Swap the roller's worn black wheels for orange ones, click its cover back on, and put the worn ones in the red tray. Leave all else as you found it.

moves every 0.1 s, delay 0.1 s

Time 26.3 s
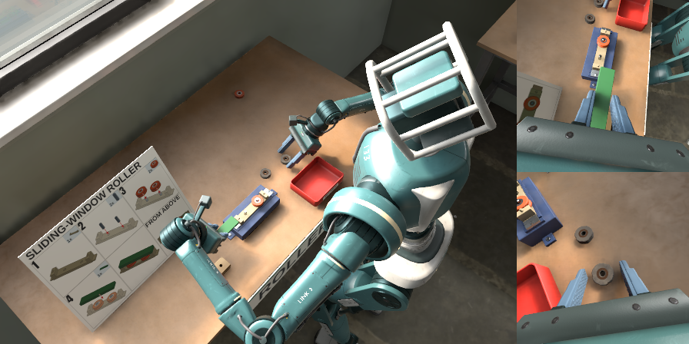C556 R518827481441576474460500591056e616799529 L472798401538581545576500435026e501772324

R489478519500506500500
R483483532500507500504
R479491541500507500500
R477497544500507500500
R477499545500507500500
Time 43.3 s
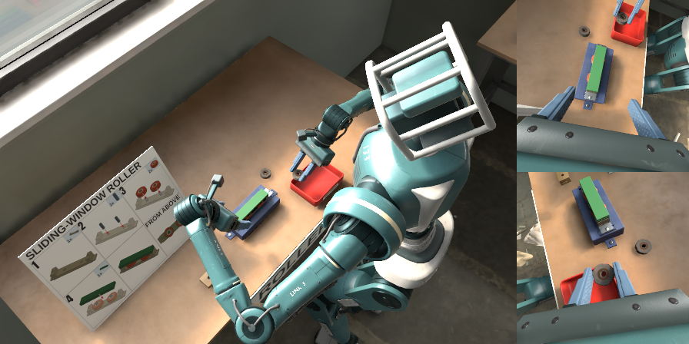C556 R528813454454580462436499577034e598797527 L481798414544581540575491435090e496776333

R519529491500487499500
R508527496500490499500 L500500500
R502519499
R500510501
R500504501500500500500
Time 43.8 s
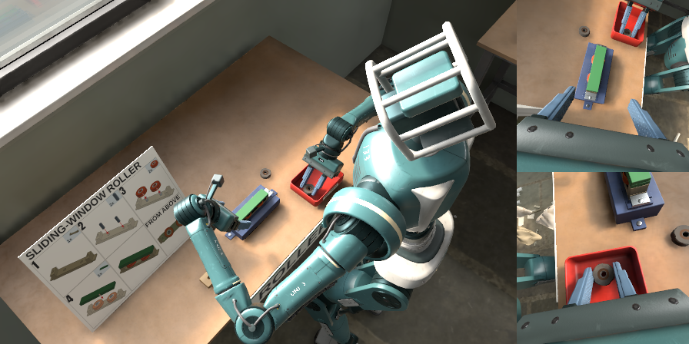C556 R536826450462580454423500564034e608799528 L481798414544581540575491435090e496776333

R500501500500500500510
hold
hold
hold
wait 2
R497489501500505500500
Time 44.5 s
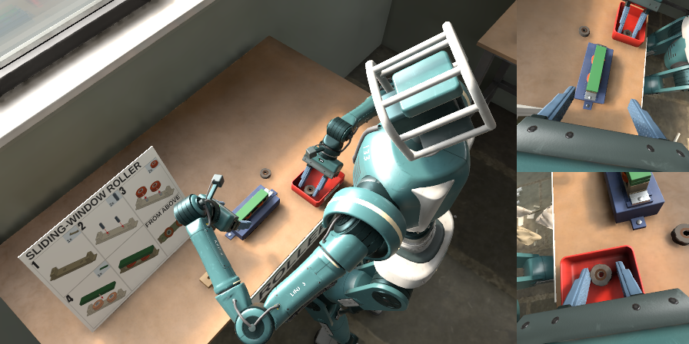C556 R536826451462580454423500564044e608799528 L481798414544581540575491435090e496776333

R493478503500510500500
R481476507500514500500
R468481513500517500514
R459489519500519500500
R454495523500519500500
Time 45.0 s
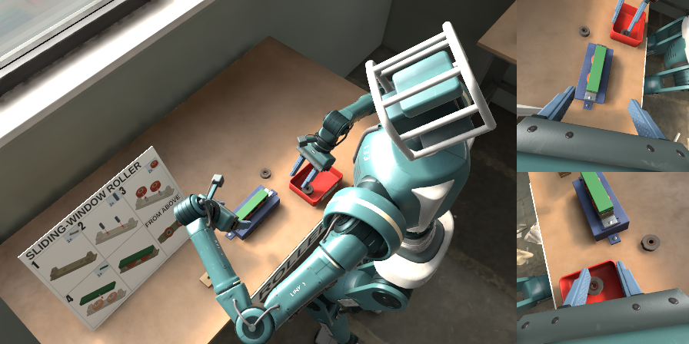C556 R525817455452580464440500580050e600800526 L481798414544581540575491435090e496776333

R454498526500518500500
R459500527500517501500
R472505521500514501500
R484509513500510500500
R493508505500506500500
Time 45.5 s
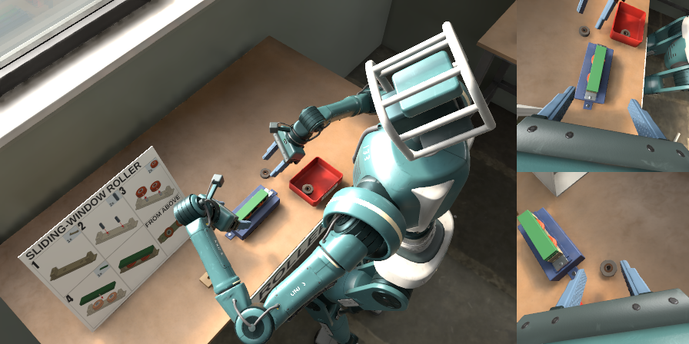C556 R504818467444580480468500595058e590800522 L481798414544581540575491435090e496776333

hold
hold
hold
R496509499501500500497
R492517498
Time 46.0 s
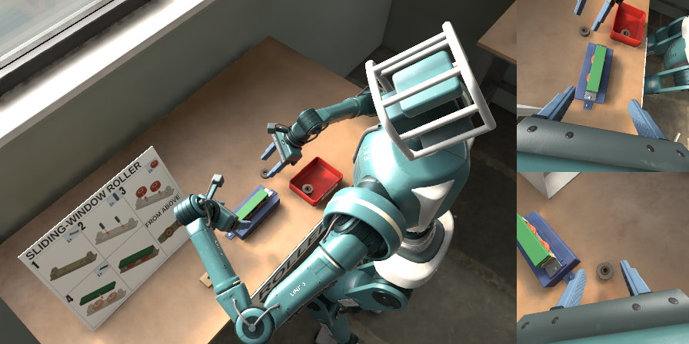C556 R503820468443580483471500596058e590801521 L481798414544581540575491435090e496776333

R494519498
R498517499
R500510500
hold
hold
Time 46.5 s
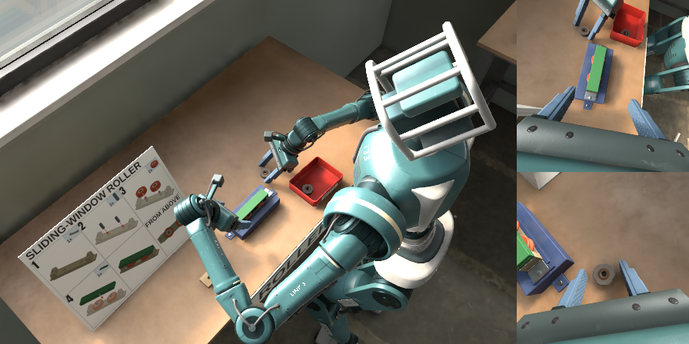C556 R501828467443580483471500596055e591803519 L481798414544581540575491435090e496776333

R500500500500500500460
R500500500500500500460
R500500500500500500460
R500500500500500500460
R500500500500500500490
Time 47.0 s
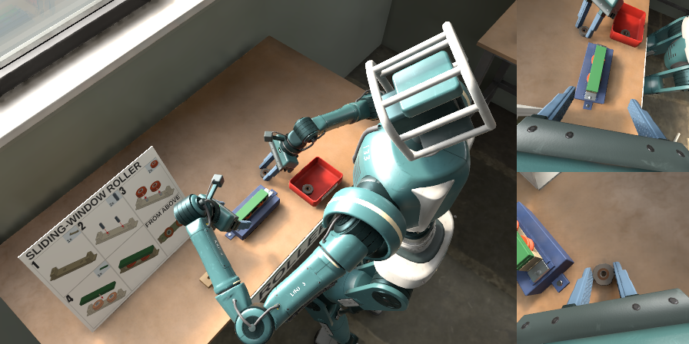C556 R501828467443580483471500596035e591803519 L481798414544581540575491435090e496776333

R500500500500500500490
R500500500500500500490
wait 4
R500489499500496500500
R501477497500491500500
R503469494500487500500
R507468488500485500500
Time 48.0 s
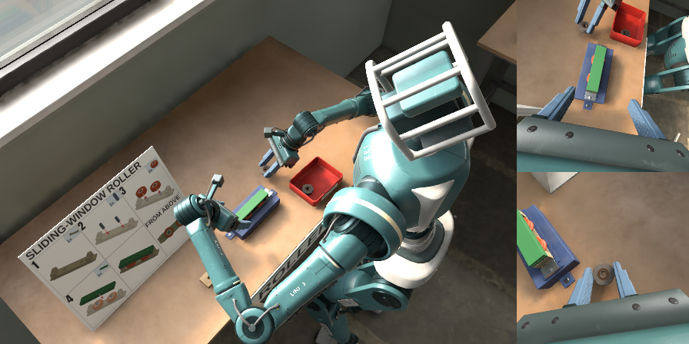C556 R502819466445580476460500592035e588799522 L481798414544581540575491435090e496776333

R515477477500484500500
R523489470500483500500
R534496479500482500500
R543499492499482499500
R548499500499483499500
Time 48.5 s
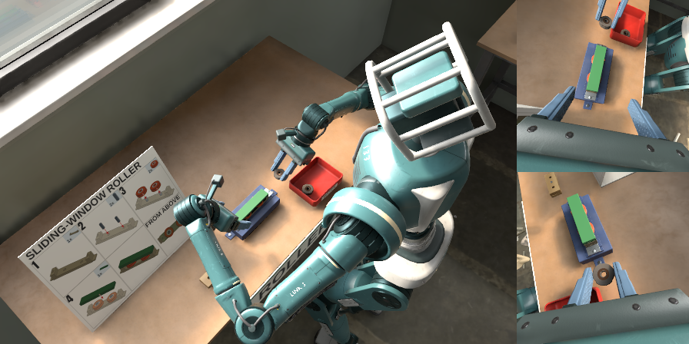C556 R515812456454580462435499576035e588796524 L481798414544580540575491435090e496776333

R549500504500483500500
R547504505500483500500
R542508505500483500500
R534517504500482499500
R524525503500483499500
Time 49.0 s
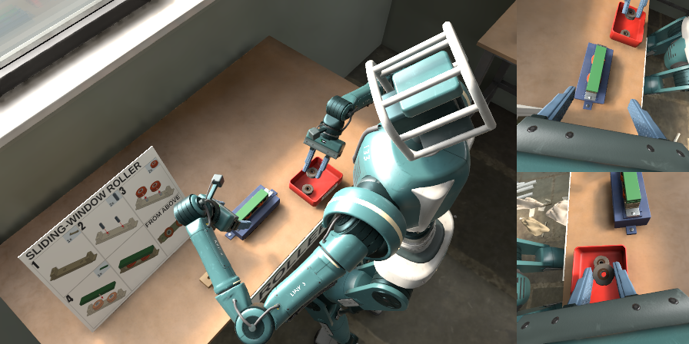C556 R539814458469580449414499551035e608792534 L481798414544580540575491435090e496776333

R514527502500487500500
R506524500500491500500
R502516500500495500500
R500509500500498500500
hold
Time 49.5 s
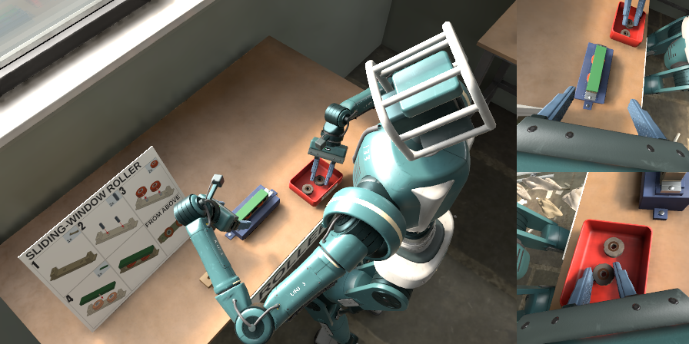C556 R545826458480580443406500534035e615792534 L481798414544581540575491435090e496776333

R500501500501500500510
hold
hold
hold
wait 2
R500490500
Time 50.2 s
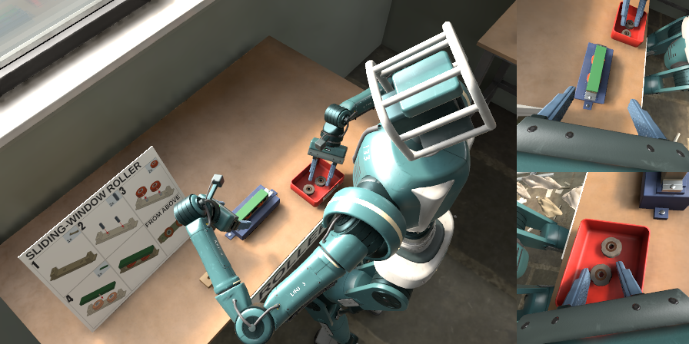C556 R545826458480580444406500534045e615792534 L481798414544581540575491435090e496776333

R500477501
R499463502
R499455505
R497454510
R496459514499500499540
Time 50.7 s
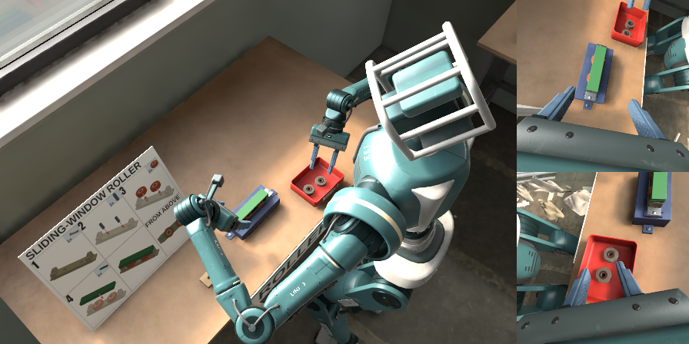C556 R544809460480580444406499534045e611787537 L481798414544581540575491435090e496776333

R496468513499500500540
R497479510500500500540
R498490505500500500535
hold
R500500500
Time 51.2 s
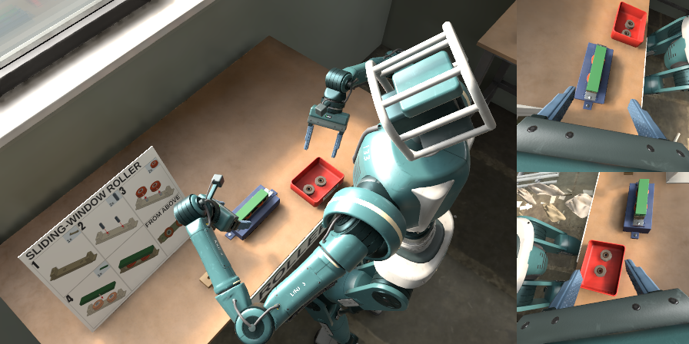C556 R543797465480580444406500534078e607780541 L481798414544581540575491435090e496776333

R500500500
hold
hold
hold
hold
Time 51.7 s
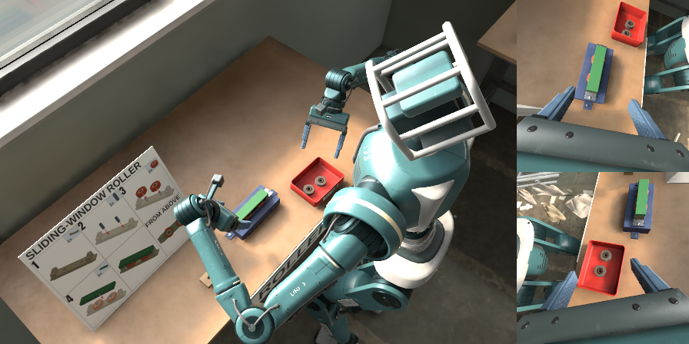C556 R543797465480580444406500534090e607780541 L481798414544581540575491435090e496776333

hold
hold
hold
hold
hold
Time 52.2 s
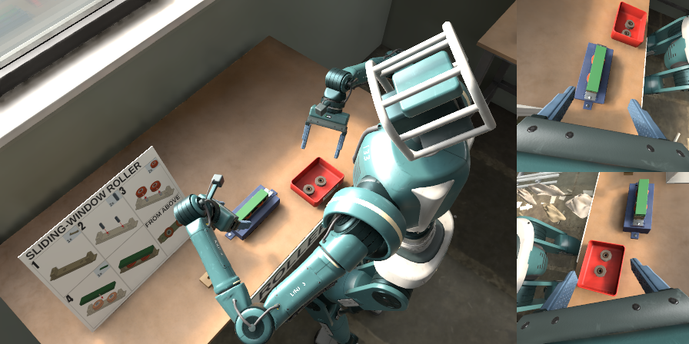C556 R543797465480580444406500534090e607780541 L481798414544581540575491435090e496776333

done
